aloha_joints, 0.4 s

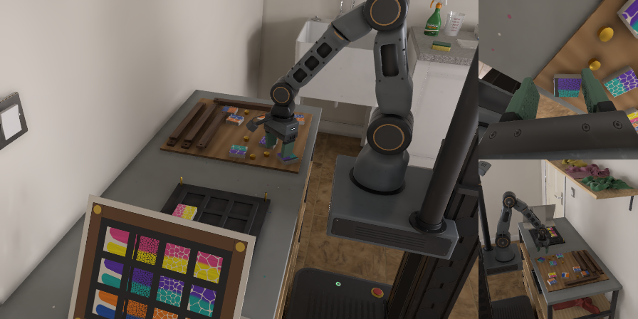R joints 7 7 138 0 35 -59, 358 -37 76, 1 0 -100, 78 -63 0, 62. Torso joints 489. Base. Camera 221 1071 737, 19 -82 -54, -97 -25 4
[0.126, 0.129, 2.401, 0.007, 0.606, -1.025, 0.66, 0.489, 0.000, 0.000, 0.000]

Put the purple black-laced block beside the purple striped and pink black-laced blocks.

[0.293, 0.134, 2.460, 0.011, 0.547, -1.008, 0.66, 0.489, 0.000, 0.000, 0.000]
